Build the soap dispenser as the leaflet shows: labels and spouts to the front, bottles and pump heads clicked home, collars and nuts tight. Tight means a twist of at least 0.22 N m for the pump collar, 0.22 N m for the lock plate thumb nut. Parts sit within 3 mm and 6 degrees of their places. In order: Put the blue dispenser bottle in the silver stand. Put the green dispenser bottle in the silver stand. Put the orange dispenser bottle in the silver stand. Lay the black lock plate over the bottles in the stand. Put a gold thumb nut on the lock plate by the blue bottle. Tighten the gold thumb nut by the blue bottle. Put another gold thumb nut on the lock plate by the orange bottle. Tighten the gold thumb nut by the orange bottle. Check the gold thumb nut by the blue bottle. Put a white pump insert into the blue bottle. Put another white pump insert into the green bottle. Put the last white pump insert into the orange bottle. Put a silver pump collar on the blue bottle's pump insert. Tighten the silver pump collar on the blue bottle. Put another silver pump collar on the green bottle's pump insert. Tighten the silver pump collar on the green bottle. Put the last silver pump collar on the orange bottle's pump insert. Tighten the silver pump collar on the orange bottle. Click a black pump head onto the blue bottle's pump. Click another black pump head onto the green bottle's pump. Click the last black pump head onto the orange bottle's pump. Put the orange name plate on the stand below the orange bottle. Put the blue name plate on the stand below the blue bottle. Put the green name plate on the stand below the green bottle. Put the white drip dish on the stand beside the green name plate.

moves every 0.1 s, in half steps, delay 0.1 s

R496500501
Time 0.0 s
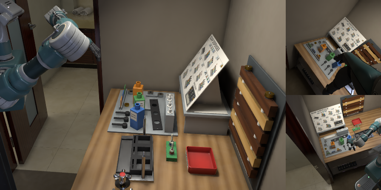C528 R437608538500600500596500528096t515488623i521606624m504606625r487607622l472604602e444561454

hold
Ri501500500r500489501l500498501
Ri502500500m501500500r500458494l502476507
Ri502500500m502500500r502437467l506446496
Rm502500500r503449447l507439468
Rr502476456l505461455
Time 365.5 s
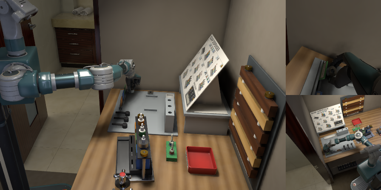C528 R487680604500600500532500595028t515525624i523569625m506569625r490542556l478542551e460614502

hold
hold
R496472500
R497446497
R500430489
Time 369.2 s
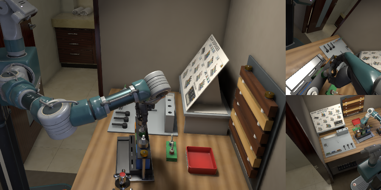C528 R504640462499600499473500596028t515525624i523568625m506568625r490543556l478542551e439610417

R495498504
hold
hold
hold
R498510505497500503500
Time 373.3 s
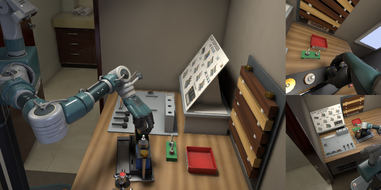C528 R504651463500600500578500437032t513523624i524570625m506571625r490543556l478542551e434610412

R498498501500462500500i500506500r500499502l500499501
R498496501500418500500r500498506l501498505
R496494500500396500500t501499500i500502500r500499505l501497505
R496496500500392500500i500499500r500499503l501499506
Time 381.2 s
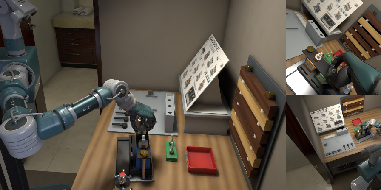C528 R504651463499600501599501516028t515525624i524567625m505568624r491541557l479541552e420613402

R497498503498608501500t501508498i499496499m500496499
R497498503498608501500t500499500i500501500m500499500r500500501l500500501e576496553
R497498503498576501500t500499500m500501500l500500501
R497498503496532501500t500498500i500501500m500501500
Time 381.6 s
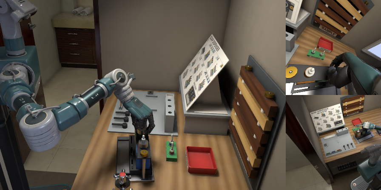C528 R504651463501600501582500443030t514524624i524568625m505570625r490541557l478541552e433613411

Rt500498500i500502500m500501499
R496498500499498503500t500495500i500505500m500503499
R496500500501464502500i500506500m500504500r500499503l500500502
R498500501500420500500t501497500i499505500m501504500r500498503l500500503
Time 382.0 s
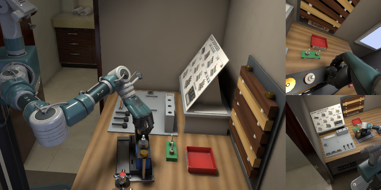C528 R504651463499600500581501441037t514520624i524572625m505573624r491541558l478541553e432613410

R496498500499396498500i500502500m501502501r500500506l501498505
R496496500499390498500m501500500r499501504
R498498501501396497500r500501503l501499503
R501498502501404497500m500499500r500500502l500500502
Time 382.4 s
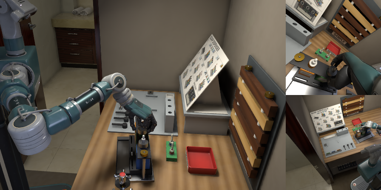C528 R503652463498600500599502512042t515519624i524575625m506576625r490540564l479539558e419614402

R501498502501408497500
R500496500502410499500
R498498501502410499500e521500511
R499498503501406497500
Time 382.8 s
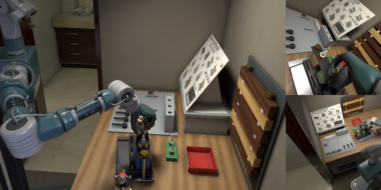C528 R504651463498600500575501566042t515518624i524575625m506575625r490540566l479539559e419615402

R499498503499398498500
R499500503499392498500t500505500i500495500m500495500
R499498503500390500500e580504564
R497498503500416500500i500495500m500495500
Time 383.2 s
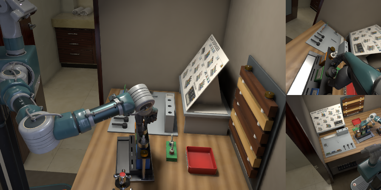C528 R504651463499600500501500600037t515521624i524573625m506573625r490540566l479539559e435616413

R497496503500460500500t500499500i500495500m500495500
Rt499500500i500498500m500498500
Rt500507499i499498499m500499499l500500499
R496500501497530499500t501515497i499496499m500496498r500500498l500500497
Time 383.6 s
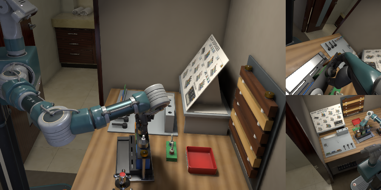C528 R504651463499600501473499596033t515520624i524568625m506568625r490540566l479539559e438616416

R496500501498574501500t502523494i499492498m500492497r500500497l501500497
R494498500500602500500t502523494i499492498m500492497e425494438
R494498502500608500500t503522494i499490498m499490497r500500497l501501498
R495498504500604500500m499489496r500500497l500500498
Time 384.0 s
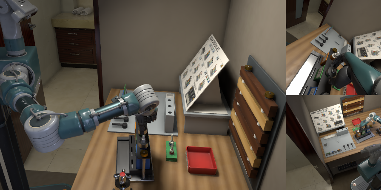C528 R504652463499600500518501598029t514524624i524567625m507568624r491540563l479539557e429615408

R497498503500598500500i498489497m499488496l500500498
R497500503500592500500t505521494i498490497r500500497l500500498
R497500503500590500500
R496500501500590500500t505522494r500501497l500501498
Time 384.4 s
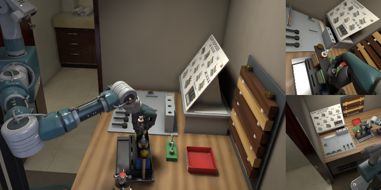C528 R504652463498600500584501554028t513524624i523567625m505568624r491540559l479540554e418614401

R495500504498596501500e518494508
R495500504498602501500
R496500506498606501500t502512497i499494498m500494498
R496500506498610501500t500501500i500499500m500499500r500500501l500500501e574496549
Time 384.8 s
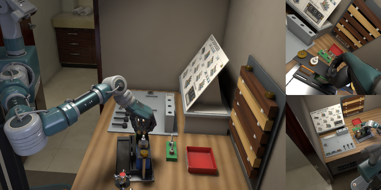C528 R504652463499600501600501495028t514524624i523567625m505568624r491541557l479541552e422613403

R496498506498592501500t500499500i500501500m500501500
R495498504498550501500t501498500i500501500
R496500501498516501500t501497500i500502500m500500499
Rt500496500i500502500m500500499
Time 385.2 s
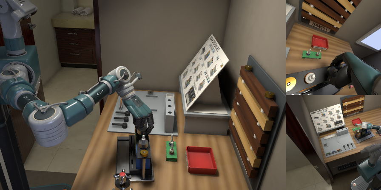C528 R504651463500600501579501438032t514523624i524569625m505572625r491541558l478541553e434612412

Rt500496500i500504500m500502499
Rm500502500
Ri500502500
hold
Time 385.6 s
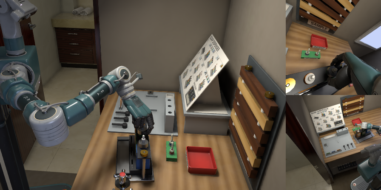C528 R504652463500600501578501437039t514519624i524573625m505573624r491541558l478541553e434613412

Ri500499500
R497498503i500501500r500500502l500500502
hold
Ri500501500
Rr500500502l500500501
R497500503
Rl500499501
Rr500499501e490446495
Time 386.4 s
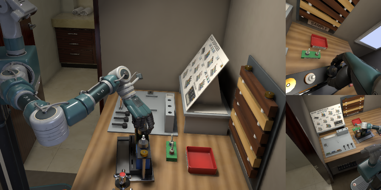C528 R504652464500600500578501437041t514519624i524574625m505574625r491541562l478541555e434613412

Re490446495
Rm501500500l501500501e483358506
hold
Rm501499500
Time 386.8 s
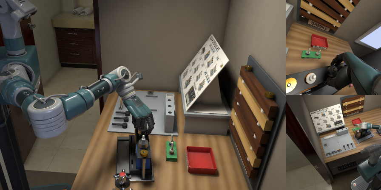C528 R504652464500600500578500438041t514519624i524574625m505575625r491540562l478540556e434602412

R497496497500500500500
R499500496501466502500
R497496493500422500500
R494494489499400498500e427534442
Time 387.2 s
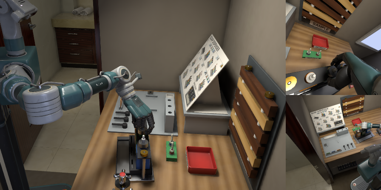C528 R504652463498600500588502452041t514519624i524574625m506574625r491540562l479540557e427598408

R493494494499398498500t501500500r499500501l500499501e435530454
R498496501499404498500r499500502e457526471
R501500502501410497500
R500500500501414497500l500500501
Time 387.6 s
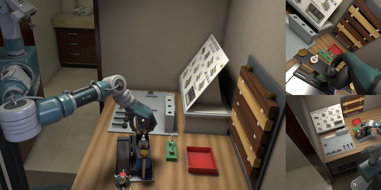C528 R503651462498600499597502523041t515519624i524574625m506574625r490539564l479539558e417603401

R497498499501416497500
R498496501502418499500
R498498501500416500500
R499498503499406498500e546512525
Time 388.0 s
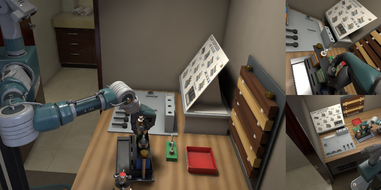C528 R504651461498600500566501575041t515519624i524574625m506574625r490540564l478539558e420604402

R499500503499396498500t500502500i500498500m500498500r500501502l500500501
R499500503500392500500t500504500i500496500m500496500
R497498503502394499500t500504500i500496500m500496500
R497498503502428499500t500504500i500495500m500501500
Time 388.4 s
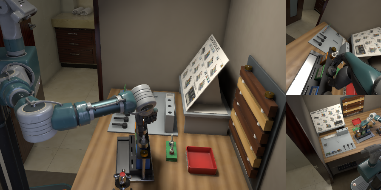C528 R504651462499600499505501600038t515520624i524573625m506573625r490540566l478539559e430606409

R496498501t500503500i500501500
Rt500503500i500502500
R496498500497506499500i500498500m500497500
R498500501498542501500t501511498i499492499m500493499r500500497l501500498
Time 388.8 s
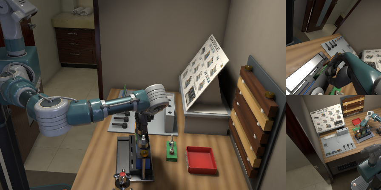C528 R504651462499600500474499596034t515524624i524572625m506573625r490540566l478539559e437606415

R496500501498584501500t502519495i499488498m500489497e438498449
R496498500500604500500t502520494i499489497m499489497r500500497l501501497
R496500500500606500500t503521493i499488497m499488496r500500497
R498500501500600500500t503520494r500500497l501500498
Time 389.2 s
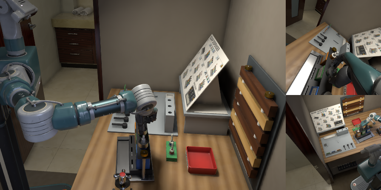C528 R504651462498600499523501597028t515527624i524568625m507571625r490540564l479539557e426606406

R498498501499592498500i498488497m500487496r500500497l500500498
R498498501499588498500r500500497l500500498
R498500501499588498500e485490493
R497500499500588500500r500501497l500501498
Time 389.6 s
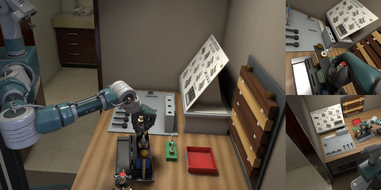C528 R504651462498600500580502560027t515527624i525568625m507571625r490540560l479540554e417607401

R496500500500590500500
R496500500500596500500
R496500500498600501500t501513497i498492498m499492498l500500499
R496500500498606501500t500503500i500498500m500498500r500500501l500500501e565470546
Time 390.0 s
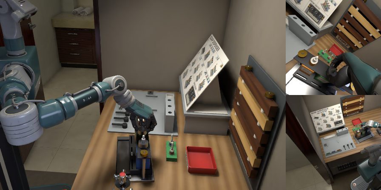C528 R504651462499600501600501497027t516527624i525569625m507571625r490541558l478541552e420604403

R496500500498598501500t499499500i500501500m500501500
R496498500497558499500t499499500i500501500m500501500
R496500500497520499500t499498499i500502499m500502499
R496498500498504501500t500498500i500502500m500502500
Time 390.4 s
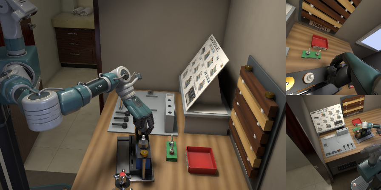C528 R504651462500600500578500438032t516525624i525571626m507573626r490541559l478541553e431599411

R496498501498486501500t500495500i499504500m500504500r500499502l500499501
R499498503500444500500t500495500m500501500r500500503l500500502
R498498501500408500500i499502500r500500504l500500503
R496498500500398500500t499498500r500500504l500500503
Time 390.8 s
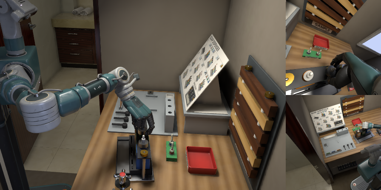C528 R504651462499600500588501452039t516521624i524575626m507576625r490540560l478540554e428600409

R496498501501400497500i500499500r500500503
R499498503501404497500r500500502l500500502e459512477
R499498503501410497500r500500502
R499496503501412497500l501500501
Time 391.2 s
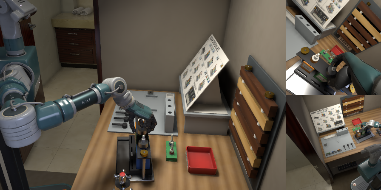C528 R503652462498600499597502523041t515519624i524575626m507575625r490541564l478540557e417605401

R500498500502414499500l501499502
R500498500502414499500l501499501
R498498501499406498500
R497498503499398498500i500498500
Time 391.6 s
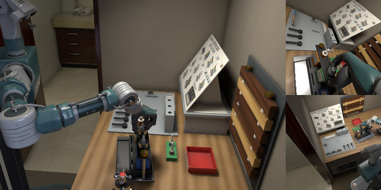C528 R504651462498600500564501577041t515519624i524575626m507575625r490540566l479540559e419606402

R499498503502392499500t500504500i500494500m500495500
R499500503502390499500
R497498503502416499500t500504500i500494500m500495500
R497498503500460500500t500503501i500499500m499500500
